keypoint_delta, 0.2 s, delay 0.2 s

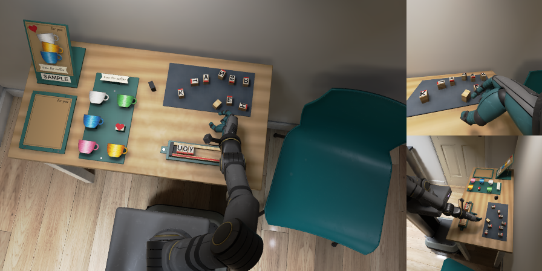R 52 1200 361, -53 73 43, 64 1 76, 20, tips 13 16 105, 13 62 105, 5 36 62. Base. Camera 2068, 1 97 25, 100 -1 0

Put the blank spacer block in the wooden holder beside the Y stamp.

R514511517521497537534497523t500500500i500500500m500500499 B500500500
